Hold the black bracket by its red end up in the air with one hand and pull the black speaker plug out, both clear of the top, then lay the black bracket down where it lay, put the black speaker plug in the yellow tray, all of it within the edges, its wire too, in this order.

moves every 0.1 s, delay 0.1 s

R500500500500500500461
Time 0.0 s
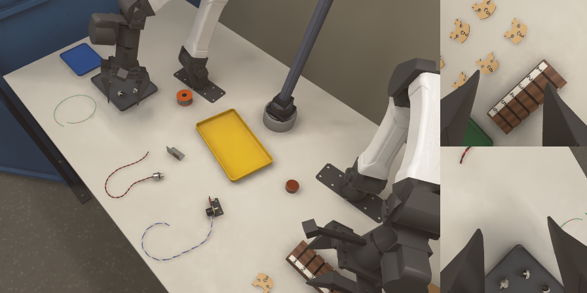C555 R431665405476590464406470487075 L544663292460591492513514598075

R503500497500495502500
R509500493501488505500
R514501488502479509500
R518502484502473511500
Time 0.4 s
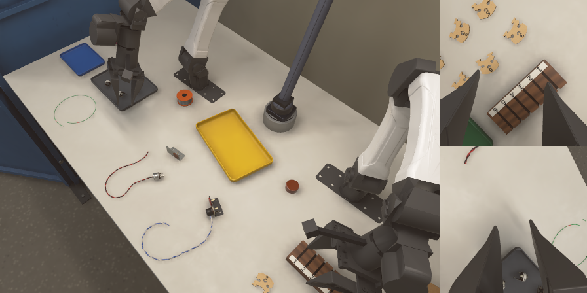C555 R433665403476590463409466477036 L544663292460591492513514598075

R521502482502468513500
R524502480502465515500
R526502479502463516500
R526503478502463516500
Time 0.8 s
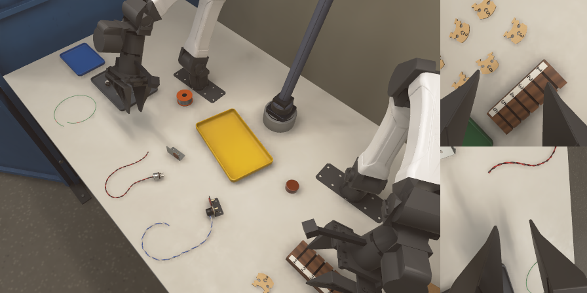C555 R442665395478586455437452439036 L544663292460591492513514598075

R525503478501463516500
R524503479501463517500
R523503479500464517500
R523503478499464517500
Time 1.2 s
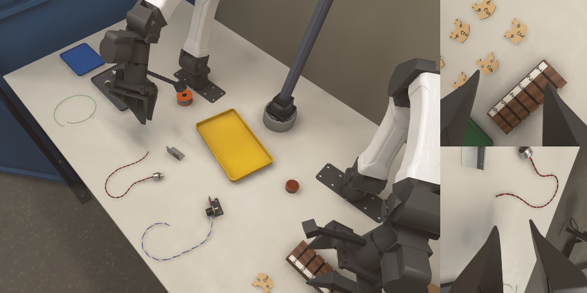C555 R450666388483584448477445420036 L544663292460591492513514598075

R524503478499464517500
R524503479499463518500
R525502479498463518500
R524502479497464518500
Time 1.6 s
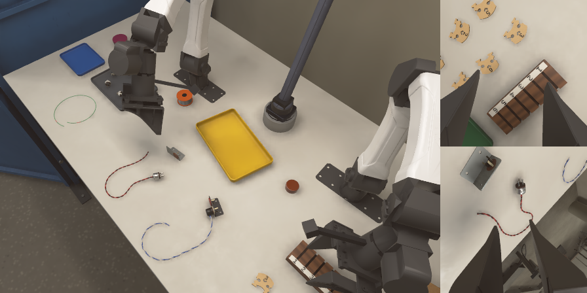C555 R459668380491580441528445422036 L544663292460591492513514598075

R525502478496464518500
R525503477496465518500
R526503477495465519500
R526503477494465519500
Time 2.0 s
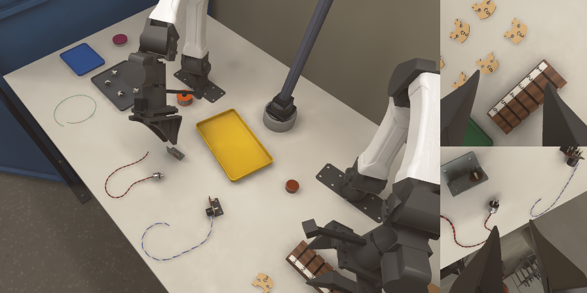C555 R470669371503576435576456452036 L544663292460591492513514598075

R527502478493465519500
R527501478492465520500
R528503477492466520500
R529507475491466520500
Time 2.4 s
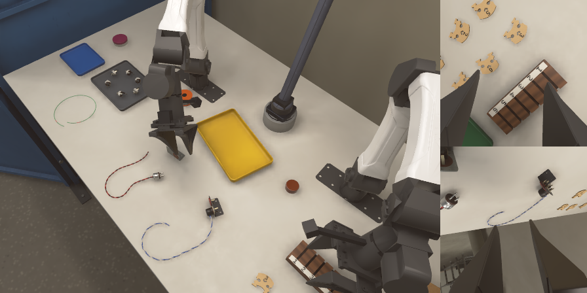C555 R478670364513572432596473489036 L544663292460591492513514598075

R529513471491469518500
R529520468492474515500
R524524468494481511500
R517525472496489507500
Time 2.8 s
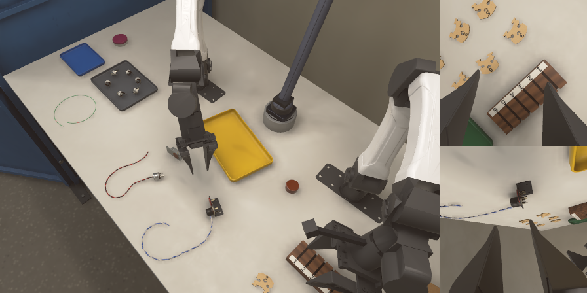C555 R490676352524569431595497530036 L544663292460591492513514598075

R510519481498495503500
R504510491
hold
hold
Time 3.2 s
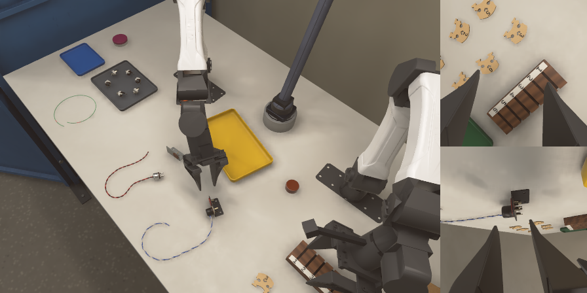C555 R492681347525568431594499534036 L544663292460591492513514598075

R501501498
R503508494500501498500
R505515489500502496500
R507519486500502495500
R506519485500502496500
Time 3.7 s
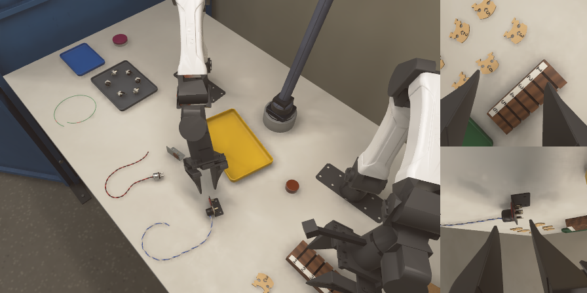C555 R494685345526568431594496533036 L544663292460591492513514598075

R506516486
R505513488
R504508492
hold
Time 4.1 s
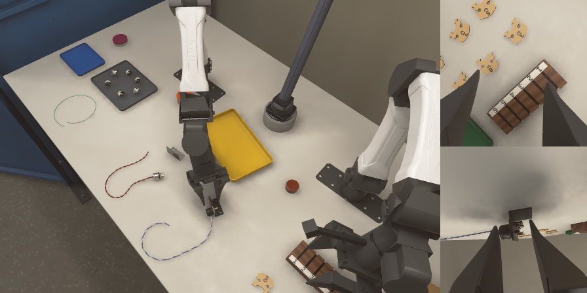C555 R496690340527567431595494531036 L544663292460591492513514598075

hold
hold
R500500499500500500464
hold
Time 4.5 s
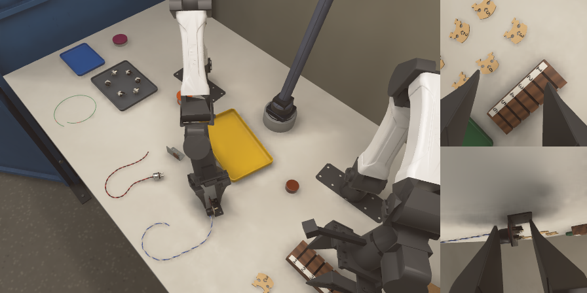C555 R496691340527567431595494531032 L544663292460591492513514598075

hold
hold
hold
hold
hold
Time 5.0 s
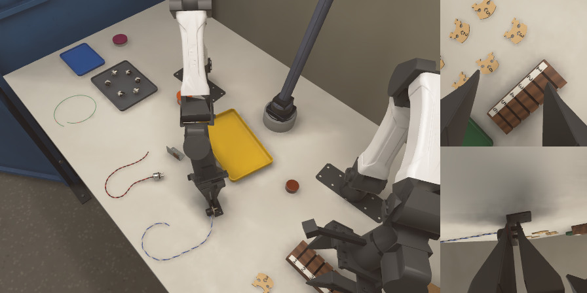C555 R496691339527567431595494532009 L544663292460591492513514598075

hold
R500488500 L497497504497508501463
R500473501499499502500 L494494508494516501500
R502456503497495509500 L491491512491525502500
R504446506495491517500 L489490515489530503500
R505439510493486524500 L488488517487534504500
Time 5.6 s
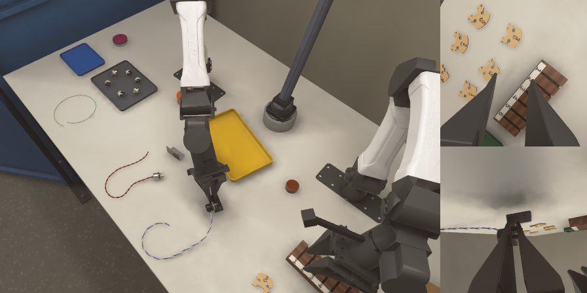C555 R496683340526568431594498534009 L542662294458590494529520593038

R506437512492483528500 L488487518486535504500
R505444512492481531500 L487487517486536504500
R504453510492480532500 L487487517485536505500
R503464508492480533500 L487488516485536505500
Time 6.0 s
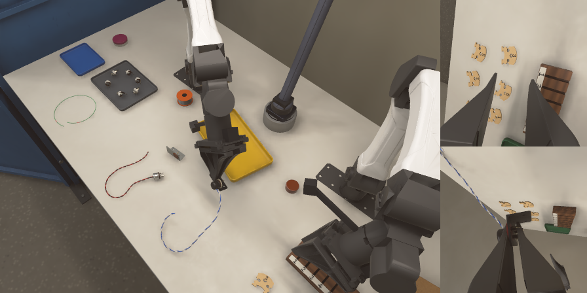C555 R498661344517569429580532550009 L538657301451587499565537567038

R502469506492480533500 L488488517484536506500
R501473505493480534500 L488488516484536507500
R501475505494480534500 L489488517484535507500
R501476505494481534500 L489487516483535508500
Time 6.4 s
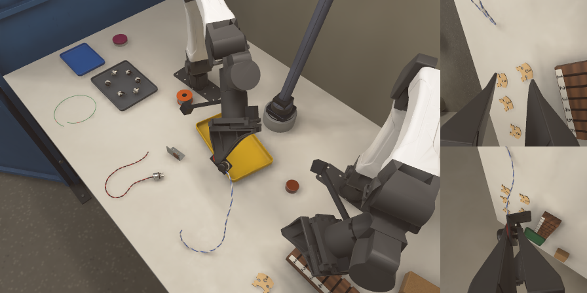C555 R499648347505567426538567563009 L532652308445583506583553516038

R500477505495482534500 L488487516483535508500
R500478505497482535500 L488488516483535509500
R500478505498483535500 L488488516483534509500
R500479505498485533500 L489488517483534510500
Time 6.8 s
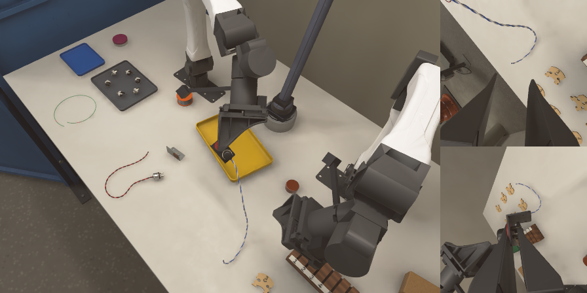C555 R499641349496564423496577564009 L529648313441580513575560473038

R500481505499487531500 L489488517483534511500
R500484504499489526500 L490488517483533511500
R500487503500492520500 L490488516483533512500
R500491502500495512500 L489489516483533513500
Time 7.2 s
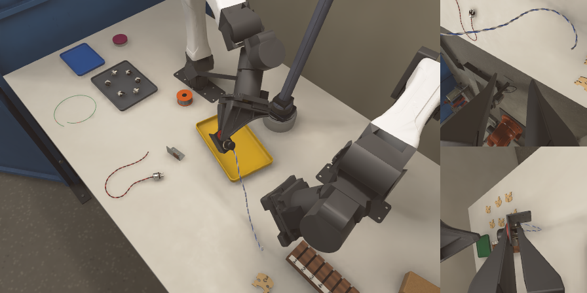C555 R500634351485559421452566558009 L524643320438575523541556428038

L488489516483533514500
R500497500499500502500 L488489517483532514500
L489488517483532515500
L489488517483532516500
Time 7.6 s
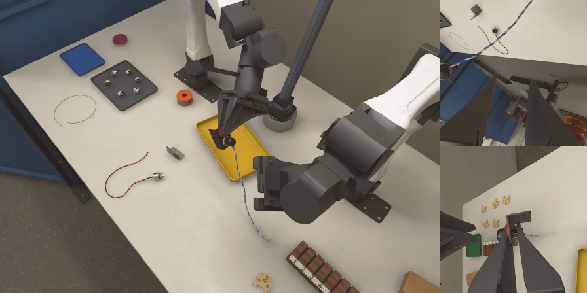C555 R500633352483558420446562557009 L520639326438570534497541409038

L489487517483532516500
L489487517483531517500
L489487517484531518500
L489487518484531519500
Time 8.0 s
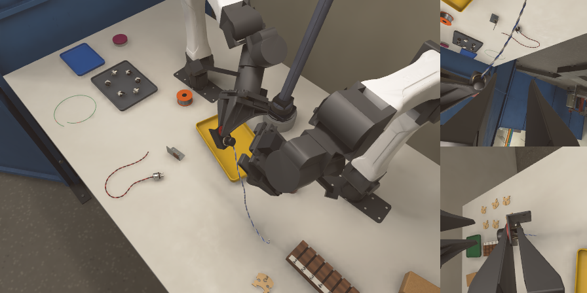C555 R500633352483558420446562557009 L517635331439567543458519411038

L489486518484530519500
L489486517486527519500
L490487515487525518500
L491489513489521515500
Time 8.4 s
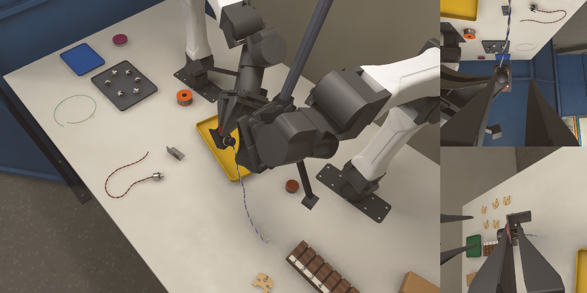C555 R500633352483558420446562557009 L512629339442561554424485437038

L493491510492517512500
L495494506496510507500
hold
L499499501499501501500
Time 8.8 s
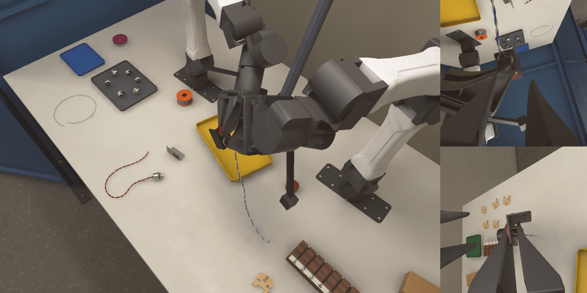C555 R500633352483558420446562557009 L510627342445559559417469454038

L500500501
hold
L500501502501500500500
L500507507504497500500
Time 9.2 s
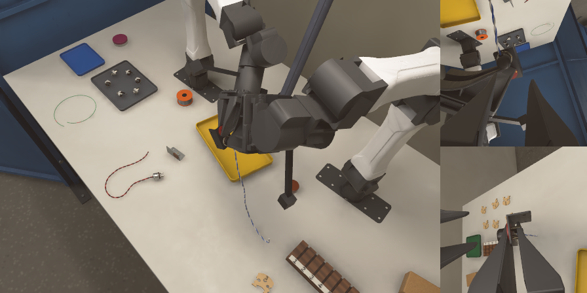C555 R500633352483558420446562557009 L510626342445559559417468455038

L500513514507493500500
L497516517507493500500
L493515517505495500500
L490513515
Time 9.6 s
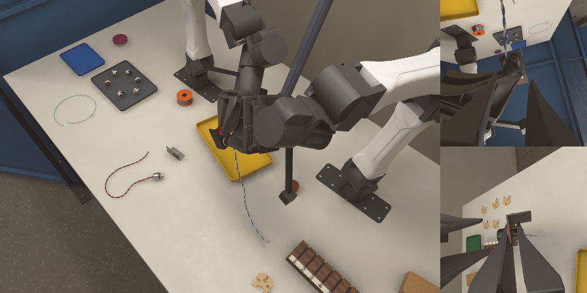C555 R500633352483558420446562557009 L509630346442555560420472448038

L491510512
L494507507
hold
hold
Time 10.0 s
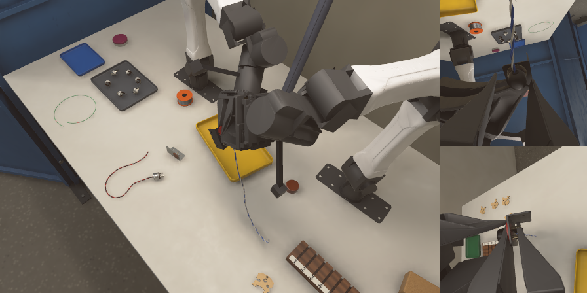C555 R499633352482558421446561557009 L506634351440554560421473446038

R501497498
hold
hold
L498504497
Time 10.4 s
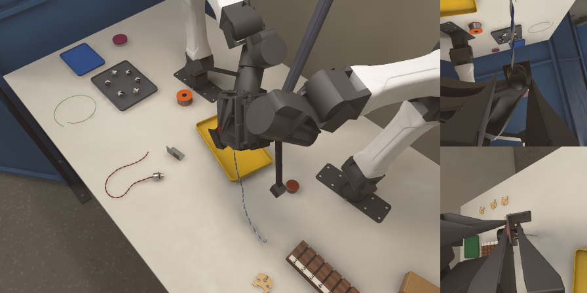C555 R499633352482558421446561557009 L506634351441554560421473446038

L498506495
hold
hold
L499504497
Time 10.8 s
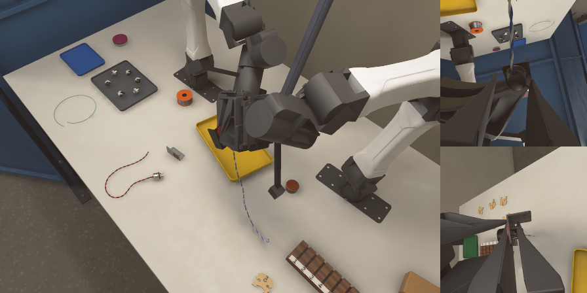C555 R499633352482559421445560558009 L506635351441553561420473446038

L499504497499499499462
hold
hold
hold
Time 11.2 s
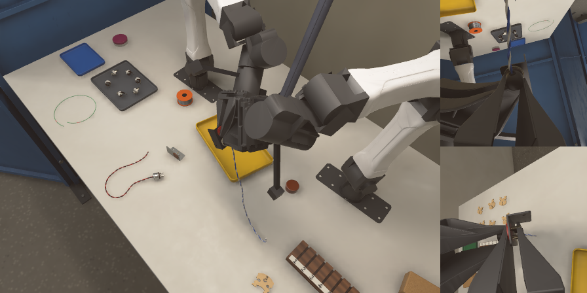C555 R499634352482559421445560558009 L505635350440552561421472446017

hold
hold
R501496497 L500503497
R498500500501501502500 L501502495498498498500
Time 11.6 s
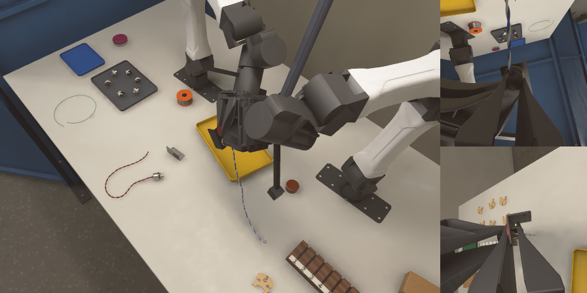C555 R499634352482559421445560558009 L505635350440552561421472446017

R494505504504502504500 L502500493498497499500
R490509508508503507500 L503498490497497499500
R488514512511504509500 L505497487496497500500
R484518516514505511500 L506495484495496500500
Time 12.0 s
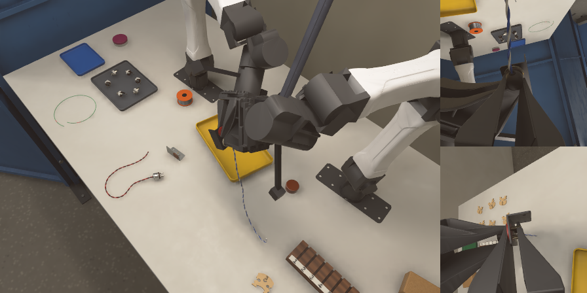C555 R499633352481560422445559559009 L506634349440553560421473445017

R480522520517507513500 L505495482494496500500
R477524524519507515500 L505494482494495500500
R474526527521508516500 L505495482
R472527529522508516500 L504495482494496501500
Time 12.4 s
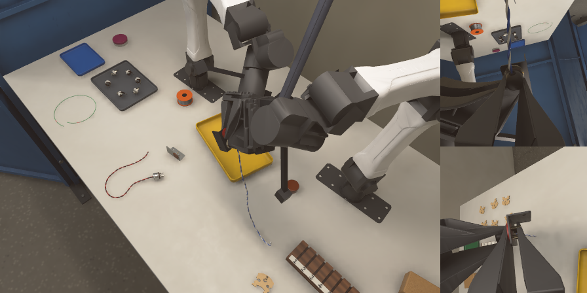C555 R500633350479560423444557560009 L509632346440554559421472445017

R471528531522508516500 L504495483
R481517522516505512500 L503496487
R493503509 L503498492
L502499494
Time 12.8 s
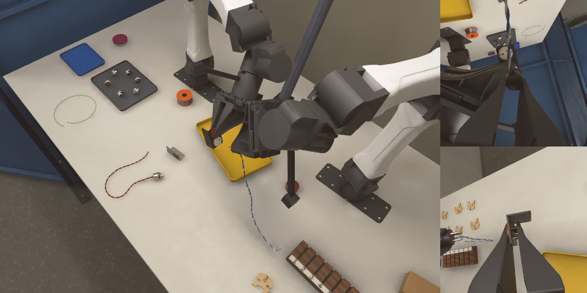C555 R494639357466570437442537572009 L510631342438555556423469444017

hold
hold
hold
hold
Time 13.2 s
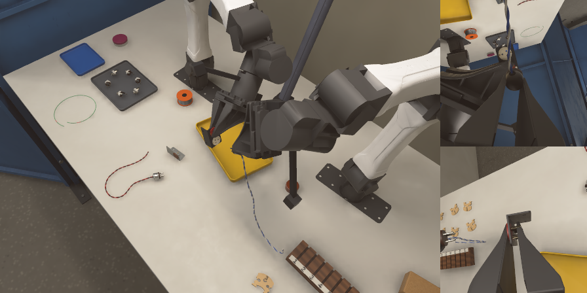C555 R494639357466570438442536573009 L510631342438556555423469444017

hold
hold
hold
hold
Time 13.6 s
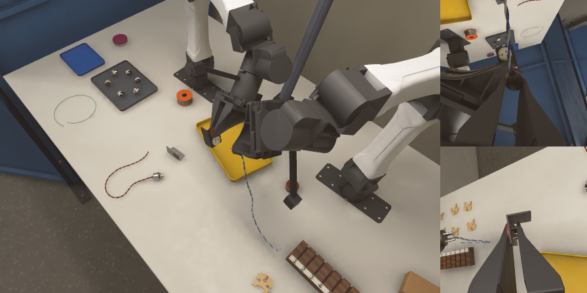C555 R494639357466570438442536573009 L510631342438556555423469444017

hold
hold
hold
hold
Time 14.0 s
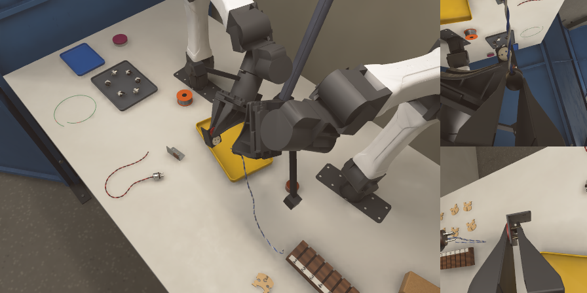C555 R494639357466570438442536573009 L510631342438556555423469444017

hold
hold
hold
hold
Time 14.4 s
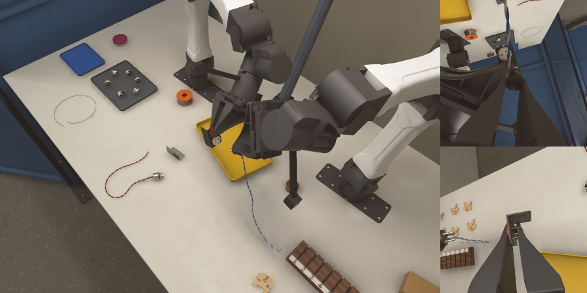C555 R494639357466570438442536573009 L510631342437556555423469444017

hold
hold
hold
R496503498499505495500
R494506496497508488500
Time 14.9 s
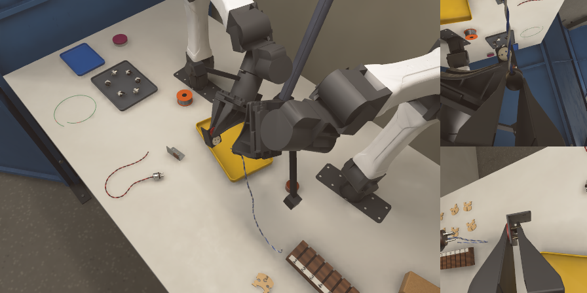C555 R494640357466571438444538574009 L510631342437556555423469444017

R493510495496511482500
R493512494495514478500
R491515492494517474500
R490517490494518471500
